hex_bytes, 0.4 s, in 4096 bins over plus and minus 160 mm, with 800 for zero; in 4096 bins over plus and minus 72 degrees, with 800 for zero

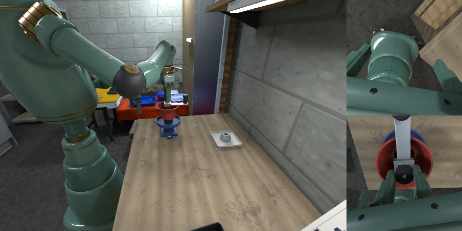R -35 276 712, 0 100 0, 28 0 -96, 30. L -251 418 907, 0 100 0, 56 0 -83, 110. Base. Camera 473, -1 46 89, 100 3 0

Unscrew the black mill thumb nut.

8088067FE8018032E1DD0800800800800800800000800800800
